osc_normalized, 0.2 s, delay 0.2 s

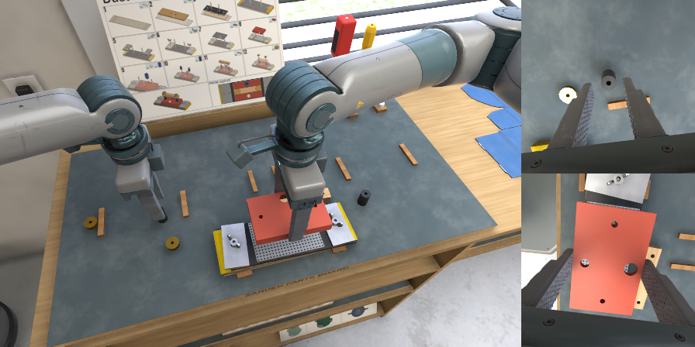R 435 -3 129, 0 0 -100, 100 -4 0, 88. L 550 239 78, 0 0 -100, 100 -4 0, 39. Base. Camera 161 124 632, 59 -16 -79, -26 -96 0

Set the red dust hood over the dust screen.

[0.000, 0.000, -0.095, 0.000, 0.000, 0.000, -0.19, 0.000, 0.000, 0.000, 0.000, 0.000, 0.000, 0.38, 0.000, 0.000, 0.000]
